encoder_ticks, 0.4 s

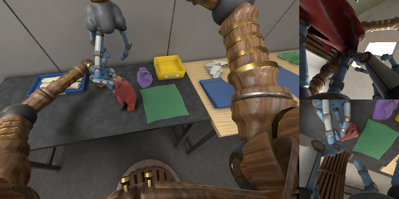R joints 18 107 -71 100 110 -104 -163, 561 58 365, 0 1 -100, -34 -94 0, 40, tips 0 -30 179, 146 0 158, 0 30 179, -146 0 157. L joints 42 67 -88 78 -15 106 0, 555 99 221, -78 -61 16, 62 -79 0, 0, tips 0 8 181, 115 0 177, -1 -9 183, -116 0 177. Torso joints 264. Base. Head -10 54. Camera 110 -11 649, 57 -10 -81, -17 -99 0
2258,3261,1237,3186,3302,862,190,40,0,-30,179,146,0,158,0,30,179,-146,0,157,2522,2808,1050,2936,1879,3250,2043,0,0,8,181,115,0,177,-1,-9,183,-116,0,177,264,0,0,2048,1936,2662

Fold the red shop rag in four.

2257,3262,1238,3185,3303,860,190,40,0,-29,179,146,0,158,0,31,179,-146,0,157,2522,2808,1050,2936,1879,3250,2043,0,0,-9,171,116,0,177,0,19,168,-116,0,177,264,0,0,2048,1936,2662
